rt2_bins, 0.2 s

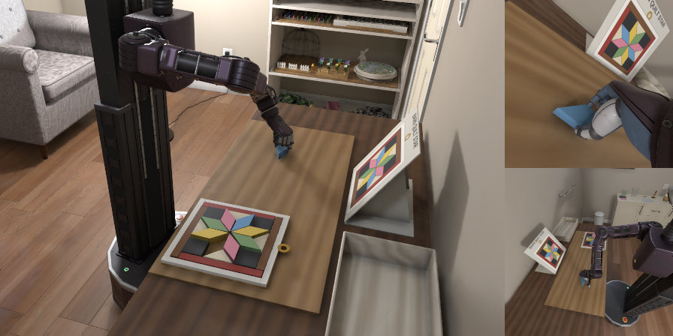R 421 140 35, 0 0 -100, 98 -22 0, 23, tips 13 14 105, 13 62 105, 6 37 60, -8 34 54, -18 33 48. Base. Camera 923 -1150 824, -36 76 -54, 89 45 3

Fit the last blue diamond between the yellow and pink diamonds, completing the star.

0 128 128 129 128 128 128 231 128 128 128 128 128 128 128 128 127 128 128 127 128 128 127 128 128 128
